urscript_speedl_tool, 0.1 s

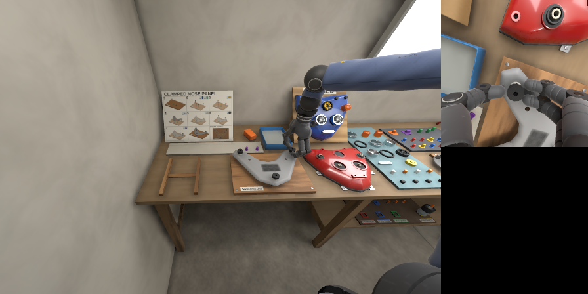R 361 525 604, 0 100 -1, 29 -1 -96, 31, tips 0 -28 158, 15 26 160, -15 26 160. Base. Camera 597, 0 64 77, 100 0 0

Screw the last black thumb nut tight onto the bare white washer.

speedl(in_tool([-0.004, 0.002, -0.004, -0.01, 0.01, -1.80]), a=5)
rq_move(203)
set_thumb([0.000, 0.000, 0.000])
set_index([0.000, 0.000, 0.000])
set_middle([0.000, 0.000, 0.000])
set_base([0.000, 0.000, 0.00])
